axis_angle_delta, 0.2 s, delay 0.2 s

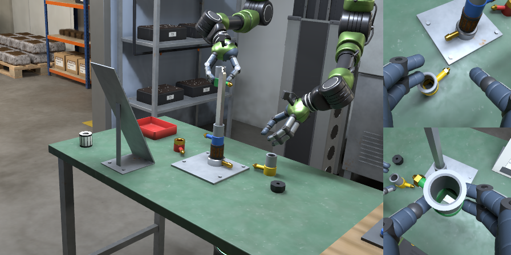R 433 -50 255, 58 38 -72, 55 -84 0, 31, tips 0 -25 145, 12 23 146, -12 24 146. L 433 162 118, 59 -42 -69, -58 -81 0, 55, tips 0 37 145, 12 -35 146, -12 -36 146. Base. Camera 1545 848 563, -70 -64 -32, -69 73 5

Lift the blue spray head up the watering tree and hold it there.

right position: -2.4 -2.1 -11.5; rotation: -0.01 -0.01 -1.00 3.1; gripper: 1.6; thumb: 0.0 1.2 -0.3; index: 0.0 -0.9 -0.2; middle: 0.0 -0.9 -0.2
left position: 5.5 -8.6 -0.2; rotation: -0.34 -0.35 -0.87 7.1; gripper: 5.6; thumb: 0.0 0.1 0.0; index: 0.0 0.0 0.0; middle: 0.0 0.0 0.0
base: 0.0 0.0 0.0
